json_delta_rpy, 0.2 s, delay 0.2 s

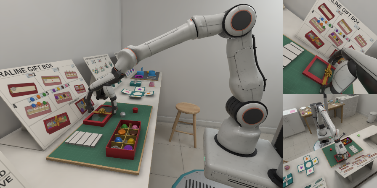R 684 157 47, 0 0 -100, 98 19 0, 100, tips 21 6 177, 34 127 178, 8 127 178, -14 57 94, -31 56 85. Base. Camera 280 673 358, 34 -88 -33, -93 -37 3

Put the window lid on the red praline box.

{"arm": {"position": {"x": 0.0, "y": 0.0, "z": -0.9}}}
